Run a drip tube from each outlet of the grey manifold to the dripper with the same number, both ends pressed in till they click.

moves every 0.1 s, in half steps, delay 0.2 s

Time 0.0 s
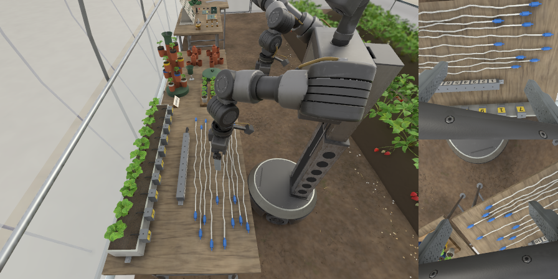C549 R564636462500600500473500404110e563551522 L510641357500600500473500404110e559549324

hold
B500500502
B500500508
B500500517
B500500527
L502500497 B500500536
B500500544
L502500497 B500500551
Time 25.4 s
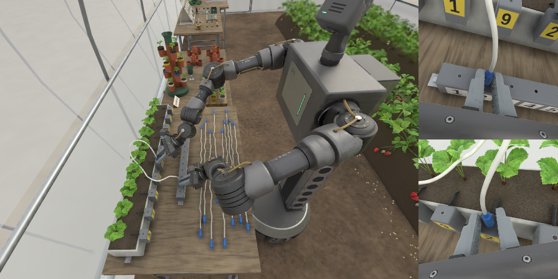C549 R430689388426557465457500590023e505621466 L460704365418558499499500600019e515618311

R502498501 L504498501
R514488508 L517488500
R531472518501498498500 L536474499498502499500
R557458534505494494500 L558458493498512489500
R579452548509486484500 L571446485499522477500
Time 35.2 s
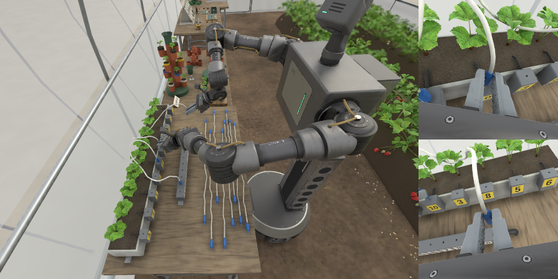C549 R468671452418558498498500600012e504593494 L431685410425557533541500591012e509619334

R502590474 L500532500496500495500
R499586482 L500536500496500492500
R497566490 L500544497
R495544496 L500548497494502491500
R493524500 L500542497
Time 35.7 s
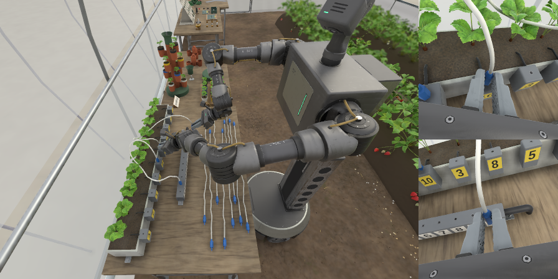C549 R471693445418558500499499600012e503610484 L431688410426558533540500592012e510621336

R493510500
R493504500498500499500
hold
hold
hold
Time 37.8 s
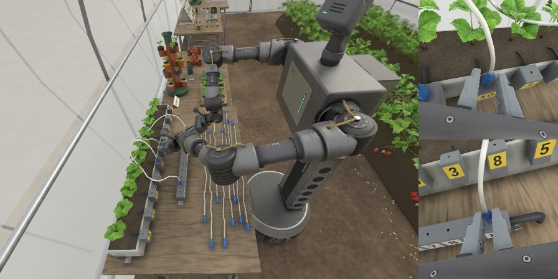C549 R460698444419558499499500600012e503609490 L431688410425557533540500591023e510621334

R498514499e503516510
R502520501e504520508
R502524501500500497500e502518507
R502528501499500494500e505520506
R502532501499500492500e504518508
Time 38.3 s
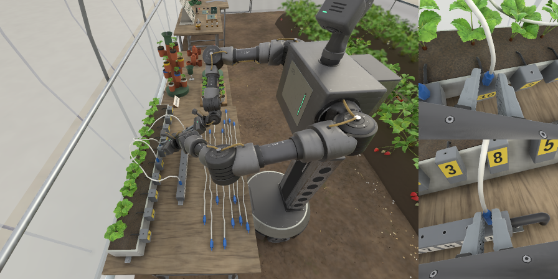C549 R459702444419558499499500600012e504613492 L431688410425557533540500591023e510621334

R503536502500498490500e507520508
R503542502501498488500e503520510
L493506502498500499500
hold
hold
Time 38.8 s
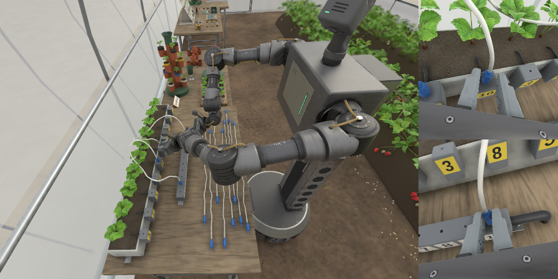C549 R459704445419558499499500600012e505616495 L432688410425557533540500591023e510621334

L496502499
R503530502
R502520501500500493500
R502508501501500498500
R503502500
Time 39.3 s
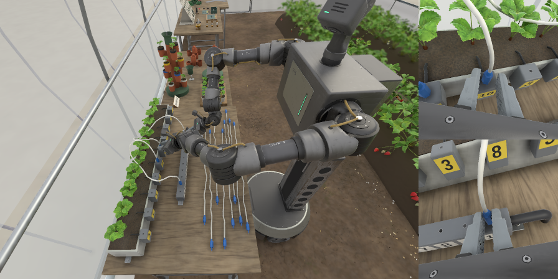C549 R459704445419558499499500600012e505616495 L431688410425558533540500591023e510621335

R501496498500498500500
hold
hold
hold
hold
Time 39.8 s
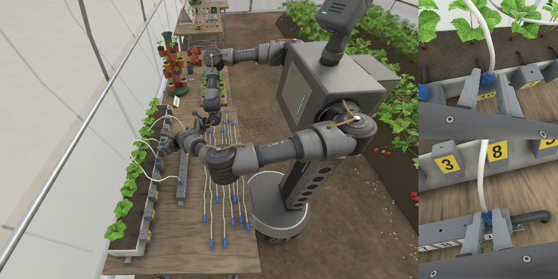C549 R459704445419558499498500600012e505616495 L431688410425558533540500591023e510621334

R500500500
hold
hold
hold
hold
hold
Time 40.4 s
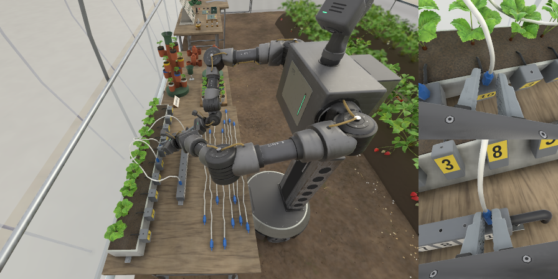C549 R459704445419558498498500600012e505615495 L431688410425558533540500591023e510621334

hold
hold
R500500500500500500511
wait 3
R504498501 L504498498
R522484501 L518488493
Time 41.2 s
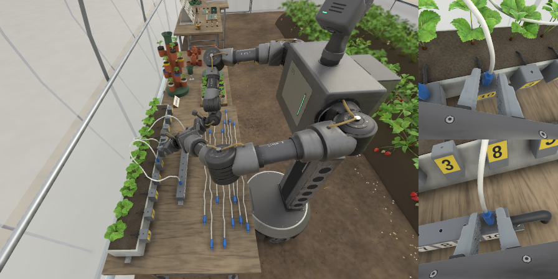C549 R459704445419558498498500600023e505615495 L431688410425558533540500591023e510621334

R540468503501498498500 L535476483498502499500
R558454506501488488500 L561462465496508492500
R563448512502476477500 L581456451492514484500
R559452518506466465500 L590462435486522472500
R551460522508458459500 L589476427479530465500
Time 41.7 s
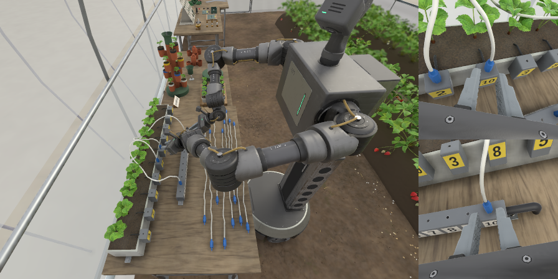C549 R469696446424565492490500599023e507612505 L442681403430562535545500589023e511613322

R541470528512454457500 L579486417473534460500
R535476536515452456500 L570494412471536459500e515422463
R529486541519454457500 L561498411470536460500e512432477
R523492547521454458500 L557500410466534462500
R519496549524454461500 L554502410463534465500
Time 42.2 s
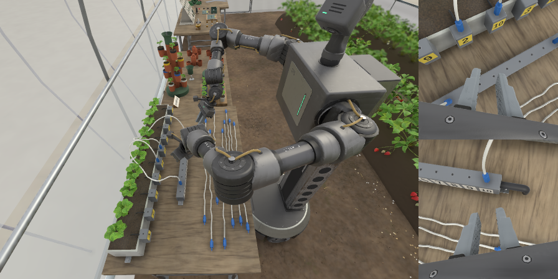C549 R480688454458588479453499588023e514594522 L462678383464587533569501573023e515596309

R516502552529454464500 L551506411461536469500
R515504551532454467500 L548508411460536470500
R513506550535456469500e478484452 L547512410457534474500
R513508550537456473500e474498441 L545520409456534475500
R513510550538456476500 L544526410454534478500
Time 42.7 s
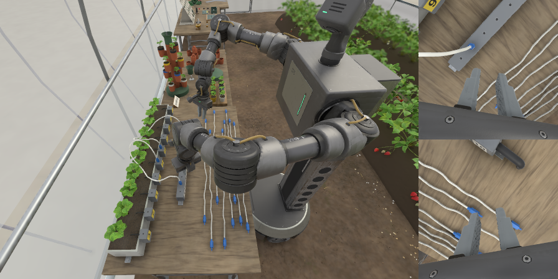C549 R484689467495600494421499562023e512586517 L475679360495600507588501548023e515585313

R512512551541454478500 L542530409453536483500
R512518551543454482500 L542536406452536484500
R510526547545454486500 L541546404452536487500
R509536542544456490500 L538558411453534490500e483532547
R509548532542458494500 L531572431456530495500
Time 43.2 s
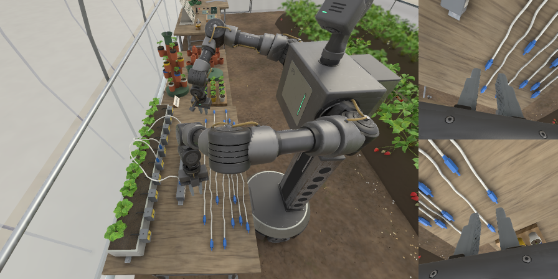C549 R488693480508595531403500525023e505587497 L485688336506594466598501518023e512586322

R505552524538462496500 L522580454462524497500
R503546512526474499500 L511568478478516499500
R502534504514486501500 L503544492
R502520501506494502500 L500520497
hold
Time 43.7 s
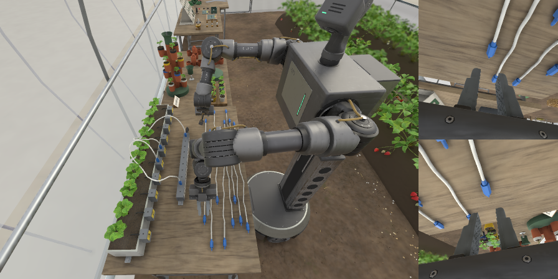C549 R489704485499582557400500498023e502598479 L490704325500582443600500500023e508599333

hold
L500500503498500499500
hold
hold
R498516499500502500500 L500516500
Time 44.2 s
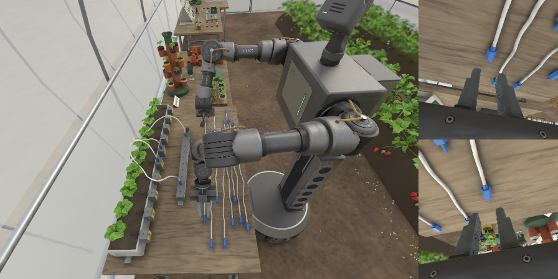C549 R489705485498582558400500497023e502599478 L490705325500582443600500500023e508601334

R497534498498504499500 L499532502500498500500
R496546499 L499542502
R497544500500502500500 L499540502
R500536500 L502534501
R501524498 L500524500e502526501
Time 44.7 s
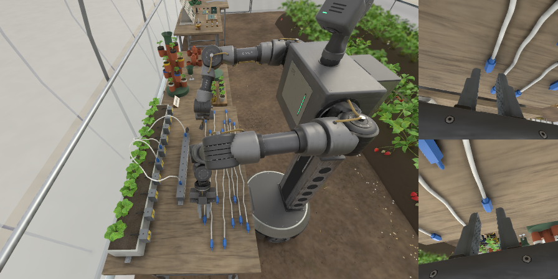C549 R488713485500582557400500499023e502606477 L490713326501582443600500501023e508607336

R500512500 L500512500e501516498
Le502506494
hold
R500500500500500500477 L500500500500500500477
L500500500
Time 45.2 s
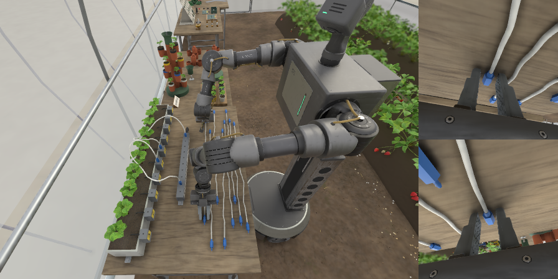C549 R488716485500582557400500499023e502609476 L490716326501582443600500501023e508611335

hold
hold
hold
hold
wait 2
R500484500 L500484500
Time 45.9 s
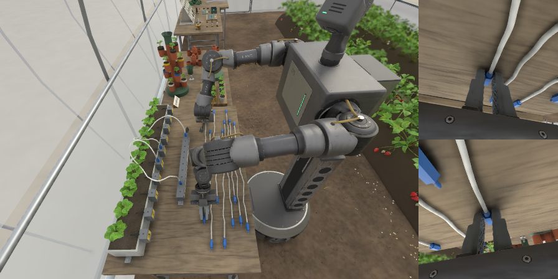C549 R488716485499582557400500499012e502609476 L490716326501582443600500501012e508611335

R500464500498502499500 L500462503502498501500
R500430493493504500500 L501430508506494502500
R501404486487510500500 L501404516512486501500
R502386474479516502500 L501386526522478501500
R503382462472522501500 L501382536529470501500e522398444
R502382454466526502500 L500382544535464506500e530390445
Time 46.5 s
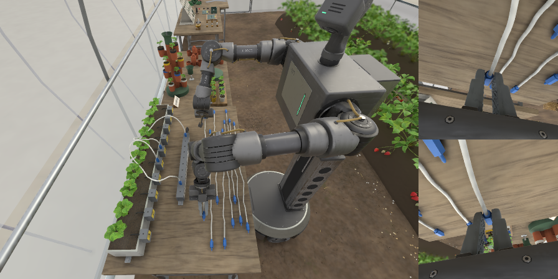C549 R488701483502585552400500504012e503593484 L490701328503585448600501507012e509595328

R498386452462528504500 L499386552538460509500e538398441
R489396447457530508500 L491396556542458514500e543422432
R477410443456532510500 L483410557543456516500
R458430439456532512500 L467430558541454518500
R438446436458532516500 L453446560541456523500
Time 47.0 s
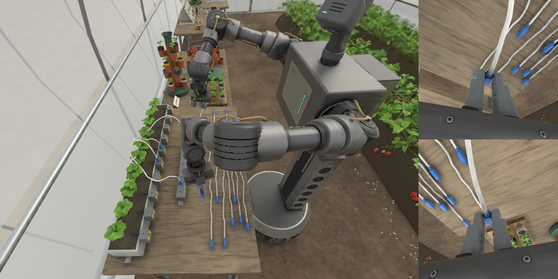C549 R487672471505598521404500527012e511572503 L489672340507598480592501540012e518573312

R423466436459532519500 L440466560537456527500
R413480436459532522500 L432478562535454531500e510530463
R409492438461532523500 L428490561532456531500
R405498437463534527500 L425496561529456534500
R405502440464534528500 L427500558526456539500
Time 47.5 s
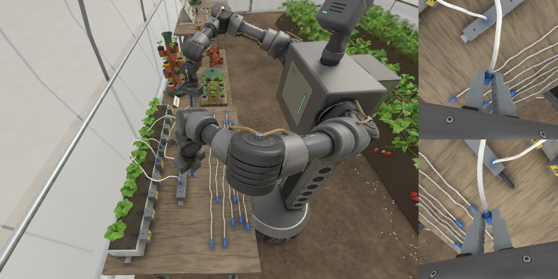C549 R469661454491598484415500553012e513576512 L475661356486598512568500573012e522576302

R408504442466532532500 L431502556525456541500
R416514445468532533500 L436504552521456543500
R430528451469532535500 L445506544516456542500
R447548464470532537500 L459510535512454544500
R467562478474532538500e500590517 L472514524508456546500
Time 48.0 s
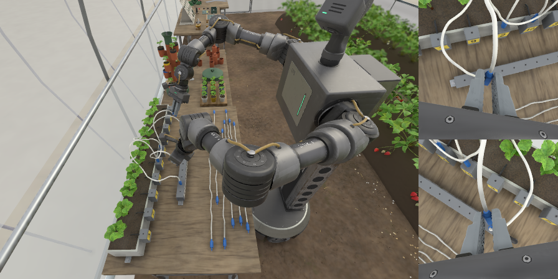C549 R446662440459584464434500575012e510590513 L457661370448583519535500594012e518585305

R486570489477530538500e506594519 L488516513505458544500
R498568496481526533500 L498512506503464537500
R504560501489516519500 L502510501501478523500
R504546501497506508500 L500508500
R503524500
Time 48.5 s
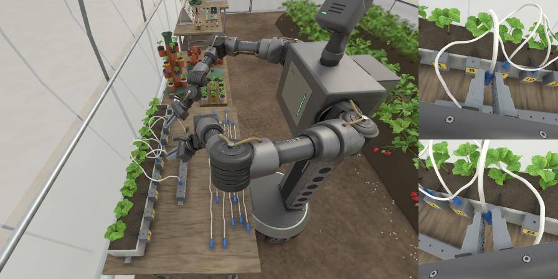C549 R440678435428559464456501590012e511612516 L452664374419559500500499600012e512594319

hold
R501500498
L502500501
hold
hold
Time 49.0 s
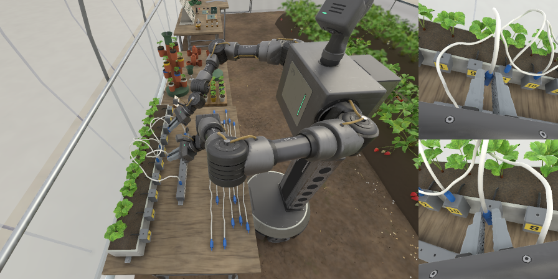C549 R440682435426558464456500590012e511614516 L452665374418557499498500600012e511594319

R482500491
R463502483 L503500500
R457504478 L516500499
R463506480 L532504501
R477506488 L558514503e490494530
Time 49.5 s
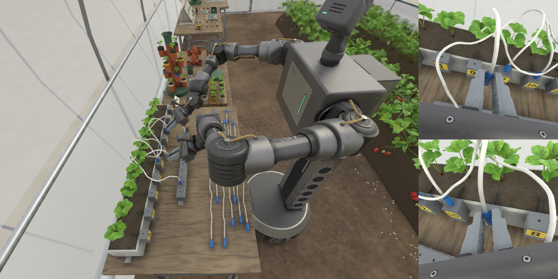C549 R435682433427558464456500590012e509615511 L453665374418557499498500600012e511594319

R488508496 L575524503e487494548
R497510500 L570542502e486514552
R500514500 L553564502497500500500
R500520500 L532584501
R498528499502500497500 L514590501
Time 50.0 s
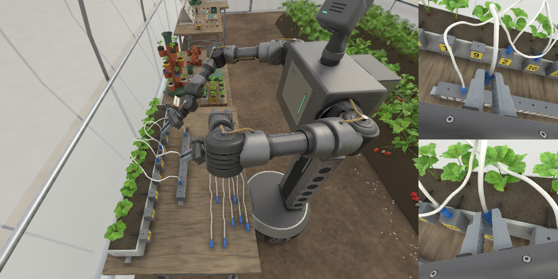C549 R431685431427558464456500590012e508617508 L468672375418557499499500600012e509598329

R500532500504500495500 L506590499
R500538503505500494500 L503580500
R500544503503500492500 L500562497
R499550504504500491500 L497542500
L494522501
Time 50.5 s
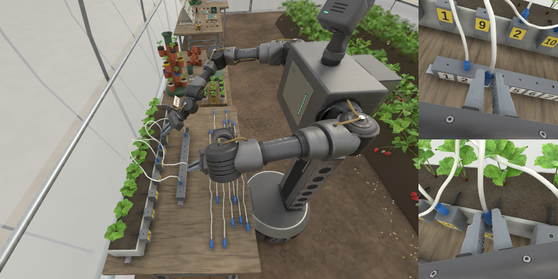C549 R430687431427558465457500590012e508619506 L472693375418557498498501600012e509613330

R502548504
hold
hold
hold
hold
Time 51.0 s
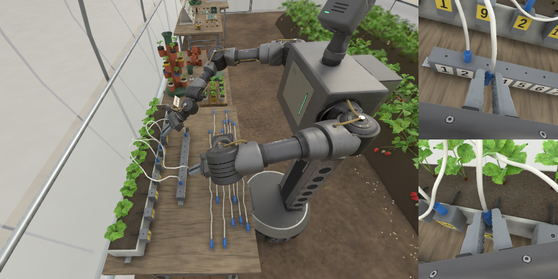C549 R430689431426558465457500590012e508620506 L472697375418557498498500600012e509613330

R502540504 L492504501
L489506502
L489506502
L492506501
hold
hold
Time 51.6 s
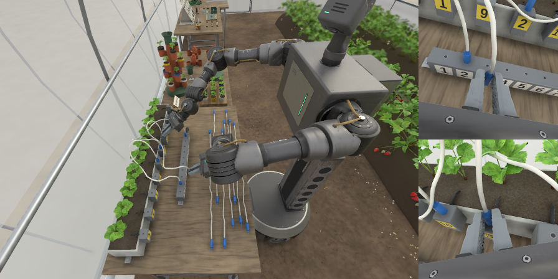C549 R430689431426558465457500590012e508620506 L471697375418557498498501600012e509613330

R500524503503500492500
R502512501502500497500
R500502500500500500500
R500498500
R500496500
hold
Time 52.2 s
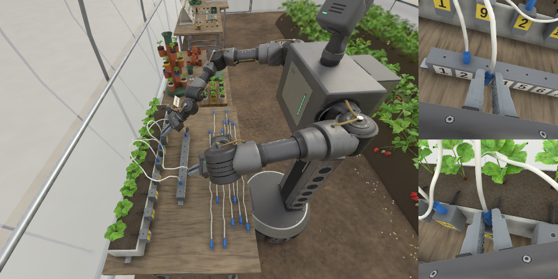C549 R430689431426558465457500590012e509620507 L470698375418557498498501600012e509613330

hold
R500496500499500502511 L481500499501500498500e501482496
L460502497e501476488
L451502499e501482486
L458504499e505498484
L471506499500502500500e505504486
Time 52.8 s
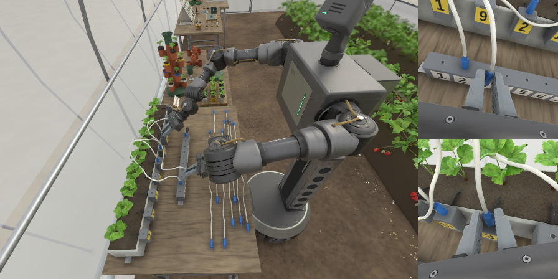C549 R430688431426557464457501590023e509619507 L465698375418558498498500600012e509610328

L486508499e504508488
L496510499e504512491
L500514500e504518491
L502522501501500498500e505522494
L501526498501500496500e506522495
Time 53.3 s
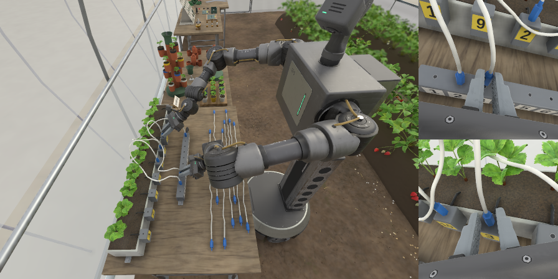C549 R430688431426557464457501590023e509619507 L460700374418558499499500600012e510613325

L501528498e504520495
L501536498500500493500e504522495
L502540497500500490500e505524494
L502544497500502487500e506524492
R494506498501500498500
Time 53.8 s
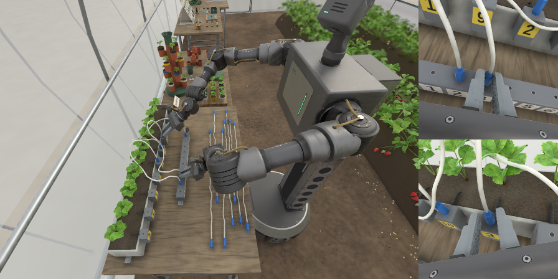C549 R431687431426557464457500590023e509619507 L460702375418557499498500600012e511617323

hold
hold
hold
hold
hold
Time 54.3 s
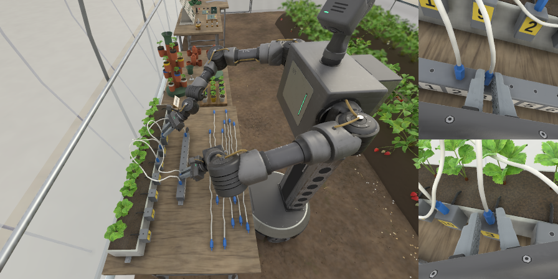C549 R431688431426557465457500590023e509619507 L460704375419558499499500600012e511618323

R491506498
R490508497
hold
hold
hold
L502520497499500494500
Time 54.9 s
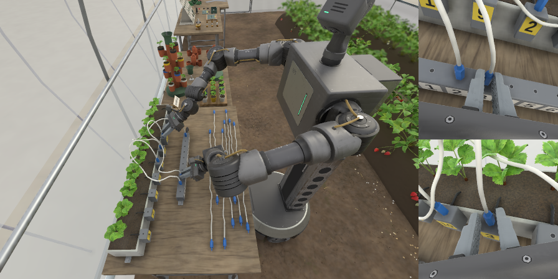C549 R430688431426557465457500590023e508620506 L460704375419558499499500600012e511618323

L501508498500500497500
L501502498498500499500
R498500499 L500496500500500500500
hold
hold
L500496500499500502500
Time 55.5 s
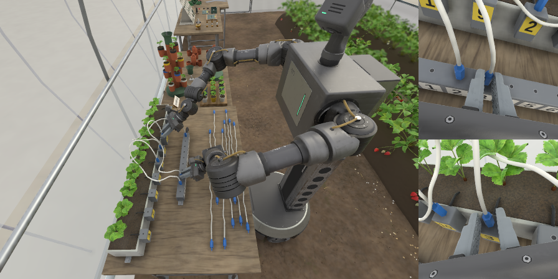C549 R429689431426558465457500590023e508620506 L460704375419558499499500600012e512618322

hold
L500500500500500500500
hold
hold
hold
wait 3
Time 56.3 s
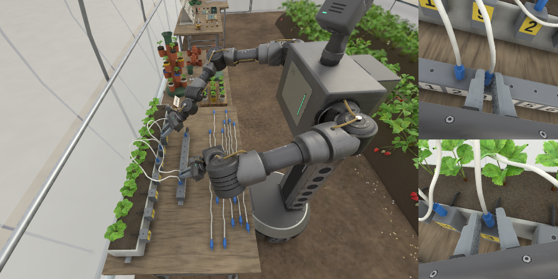C549 R429689431426557465457500590023e508620506 L460704375419558499499500600012e512618322

hold
L500500500500500500511
hold
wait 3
R509494504 L513492500
R523482512 L530478500499500502500
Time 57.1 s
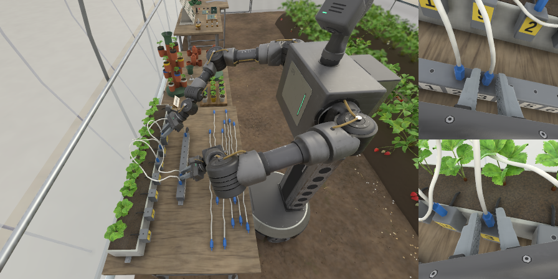C549 R429689431426557465457500590023e508620506 L460704375419558499499500600023e512618322

R546468522504496495500 L554458490499508494500
R569458528507488488500 L574442477499518484500
R581460528512480477500 L575438459497530470500
R584468525519472467500 L569448444494538461500
R577480524526468462500e500420507 L554462433490544456500
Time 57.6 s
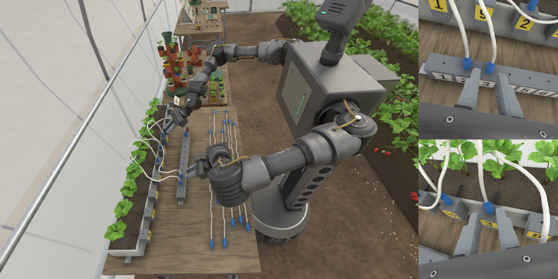C549 R440682435432563463452500588023e511611517 L472695372423564506507500600023e516611308

R573488526530466463500 L544476423487546453500
R570494529533466462500 L535488419484546454500
R569498531533466465500 L529496420482546457500
R567500534535466466500 L525502422478546459500
R564506535538464469500 L522504419474546461500
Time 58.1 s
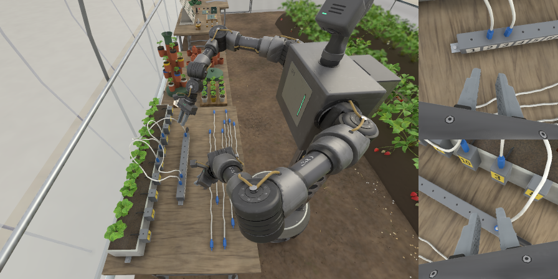C549 R459678442465587466429499571023e511594516 L484687353458589520544501590023e529594287

R561510532539466471500 L518506421470546463500
R562514531542466474500 L519506420469546465500e480484527
R559520531543466475500 L521506421465546469500
R560526530545466479500 L521506421463546473500e471496539
R560532530546466482500 L521506418459546475500e468500546
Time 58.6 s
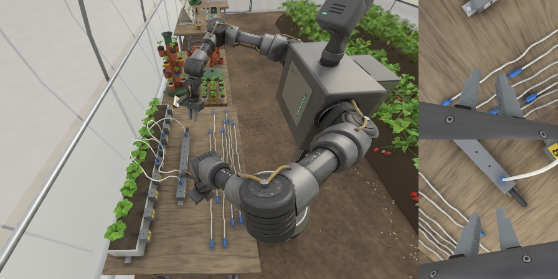C549 R475680450495600492411499546023e507585502 L490689333495600506577500564023e527588290

R557534530546466484500 L522506417457546478500e471504543
R554542528547466487500 L522510417456546482500e471500546
R551552525546466492500e490528386 L521520414453546486500
R545564520545468493500e497538373 L519538420454544491500
R531570515542470496500e505554369 L518558436458542494500
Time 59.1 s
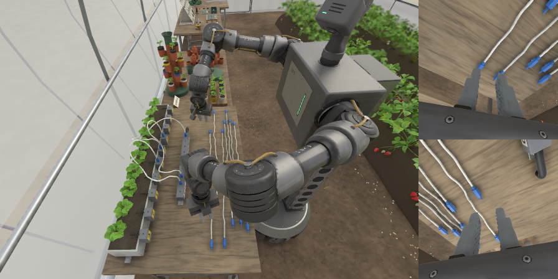C549 R490689458505595532402500517023e503588477 L495691312510595469596500528023e520588300

R518566509533476499500e508564399 L511564458468532496500
R508550503517486500500e507552443 L503554482481518499500
R502530501507496500500e501534478 L501534498492508501500
hold
hold
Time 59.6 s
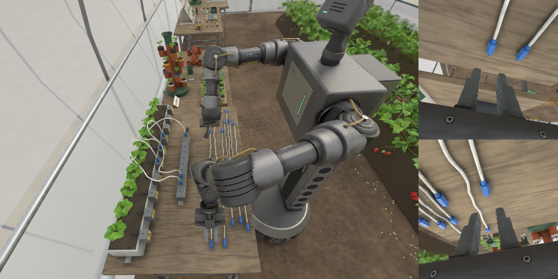C549 R496704460499582557400500497023e504600456 L498704300502582443600499502023e515599309

hold
hold
hold
R502500501
R505498504 L503498500
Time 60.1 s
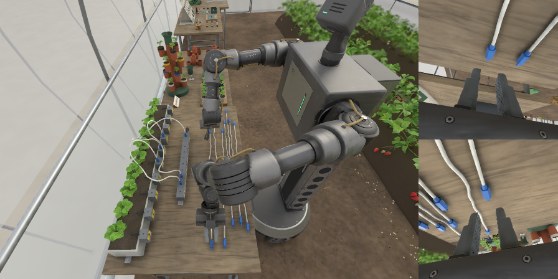C549 R496705460498582558400500497023e504601456 L498705300501582443600500501023e515600309

R506496502 L506496499
hold
hold
hold
R496518499 L497518500
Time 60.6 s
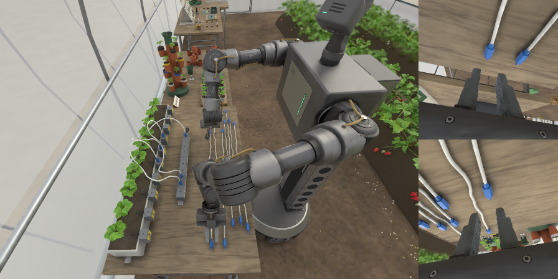C549 R497705460498582558400500497023e504600457 L499704300501582443600500501023e515599309

R493536500498502499500 L494538501500498500500
R494546498 L494548501
R496544499 L496546502
R498536499 L499536502
R500524500 L500524500e502530501
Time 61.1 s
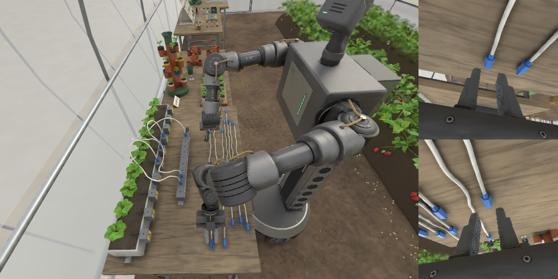C549 R495712460499582557400500498023e504607455 L498712300501582443600500502023e514606311

R500512500 L500512500e502516497
Le503508492
hold
R502500501500500500477 L500500500500500500477
hold
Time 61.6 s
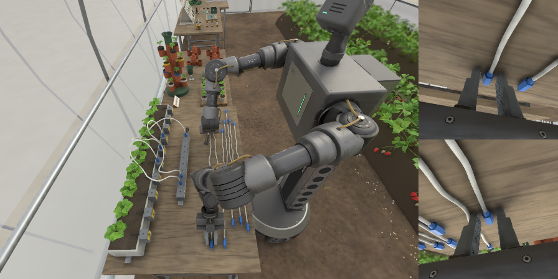C549 R495716460499582557400500498023e505610455 L498716300501582443600500502023e514610311

L502500501
hold
hold
hold
hold
